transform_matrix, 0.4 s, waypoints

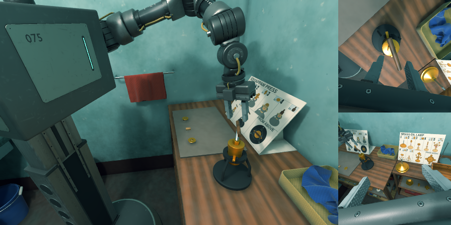R 489 -465 526, 62 63 -47, 74 -67 7, 110. L 596 177 293, 19 -3 -98, 85 -50 18, 45. Base. Camera 533 -343 586, -30 83 -48, 95 30 -8
right matrix: 0.268 0.740 0.616 0.489 0.394 -0.668 0.631 -0.465 0.879 0.073 -0.470 0.526; gripper: 0.110
left matrix: 0.498 0.846 0.188 0.596 0.864 -0.503 -0.025 0.177 0.074 0.175 -0.982 0.293; gripper: 0.045
base: 0.000 0.000 0.000

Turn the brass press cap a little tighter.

right matrix: 0.268 0.740 0.617 0.488 0.394 -0.669 0.631 -0.465 0.879 0.075 -0.471 0.527
left matrix: 0.642 0.615 0.458 0.563 0.717 -0.693 -0.074 0.182 0.272 0.376 -0.886 0.321
